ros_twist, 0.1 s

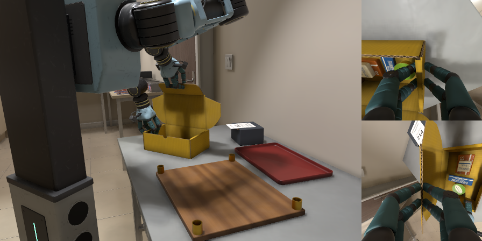R 492 -11 275, 66 0 -75, -75 1 -66, 0, tips 18 -7 130, 19 7 131, -19 7 131, -19 -7 131. L 445 115 56, 20 -11 -97, 3 99 -10, 4, tips 19 10 131, 19 -10 131, -19 -10 130, -19 10 131. Base. Camera -457 -640 401, 81 54 -24, 54 -84 -4

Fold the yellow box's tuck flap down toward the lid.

right_twist: {linear: {x: 0.000, y: 0.000, z: 0.000}, angular: {x: 0.00, y: 0.00, z: 0.00}}
right_gripper: {position: 0.000}
right_thumb: {thumb_x: 0.000, thumb_y: -0.070, thumb_z: 0.029}
right_index: {index_x: 0.000, index_y: 0.137, index_z: 0.076}
right_middle: {middle_x: 0.000, middle_y: 0.138, middle_z: 0.075}
right_ring: {ring_x: 0.000, ring_y: -0.137, ring_z: 0.075}
left_twist: {linear: {x: -0.005, y: 0.004, z: 0.001}, angular: {x: 0.00, y: 0.00, z: 0.00}}
left_gripper: {position: 0.000}
left_thumb: {thumb_x: 0.000, thumb_y: 0.082, thumb_z: 0.030}
left_index: {index_x: 0.000, index_y: -0.147, index_z: 0.076}
left_middle: {middle_x: 0.000, middle_y: -0.126, middle_z: 0.058}
left_ring: {ring_x: 0.000, ring_y: 0.126, ring_z: 0.062}
cmd_vel: {linear: {x: 0.000, y: 0.000}, angular: {z: 0.00}}
